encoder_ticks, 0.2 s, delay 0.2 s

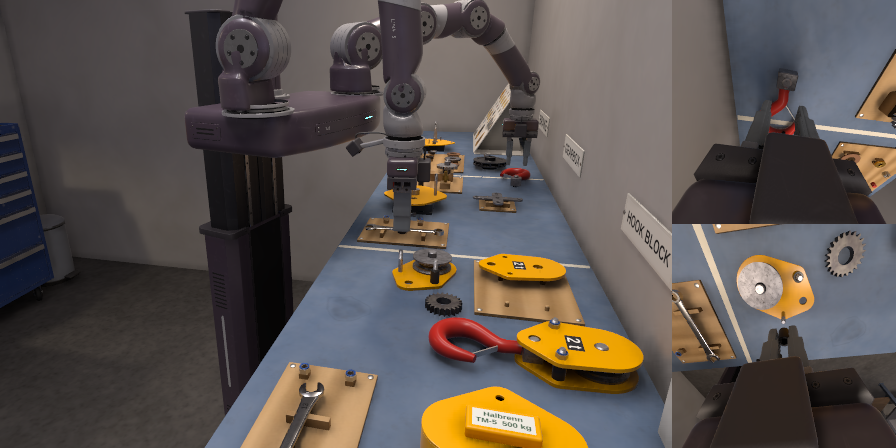R joints -15 16 48 111 -2 5 -4, 316 -120 1004, 1 0 -100, 34 -94 0, 15. L joints 55 72 0 62 0 44 -132, 370 623 972, 1 1 -100, -97 -23 -1, 36. Torso joints 877. Base. Camera 636 -892 1301, -48 81 -34, 86 50 -2
1879,2228,2590,3308,2031,2108,2006,15,2668,2869,2052,2758,2050,2552,551,36,877,0,0,2048

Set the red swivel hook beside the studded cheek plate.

1878,2248,2600,3304,2039,2083,1996,12,2669,2868,2053,2759,2051,2551,550,36,877,0,0,2048
